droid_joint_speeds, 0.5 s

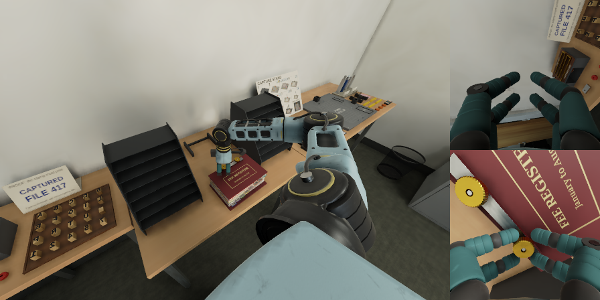R joints 48 79 -66 102 79 -75 -109, 419 -412 81, 0 0 -100, -67 74 0, 13, tips 19 -14 109, 19 15 109, -19 15 109, -19 -14 109. L joints 44 86 -55 135 -3 -48 90, 550 301 333, 98 0 -17, -17 0 -98, 13, tips 19 15 131, 19 -15 131, -19 -15 131, -19 15 131. Torso joints 700. Base. Head -49 43. Camera 107 -63 645, 48 -55 -68, -75 -66 0

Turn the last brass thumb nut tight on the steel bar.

[-0.02, -0.01, 0.02, 0.00, 0.00, -0.01, -1.72, 1.00, 0.000, 0.018, 0.001, 0.000, -0.017, 0.001, 0.000, -0.016, -0.001, 0.000, 0.015, 0.000, 0.00, 0.00, 0.00, 0.00, 0.00, 0.00, 0.00, 0.88, 0.000, 0.000, 0.000, 0.000, 0.000, 0.000, 0.000, 0.000, 0.000, 0.000, 0.000, 0.000, 0.000, 0.000, 0.000, 0.000, 0.00, 0.00]
